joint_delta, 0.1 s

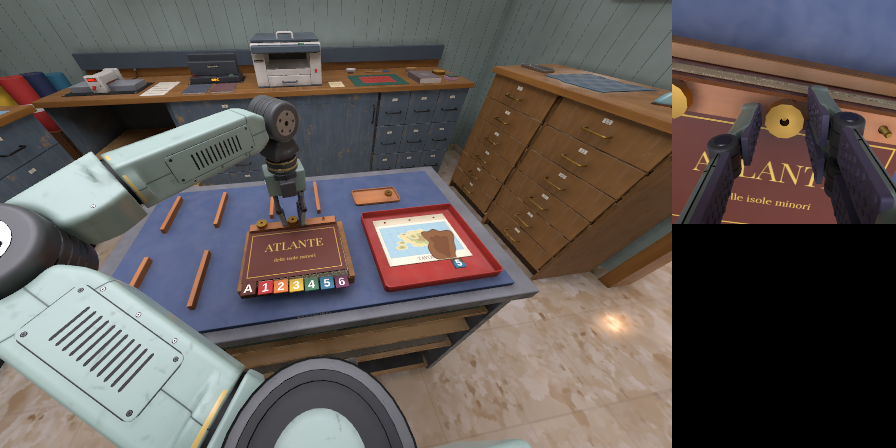R joints -62 110 80 109 67 93 -59, 672 31 952, -1 0 -100, 17 -98 0, 33. Torso joints 618. Base. Camera 236 -13 1350, 70 -11 -71, -16 -99 0

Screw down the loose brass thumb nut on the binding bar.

R498504503501497494182500
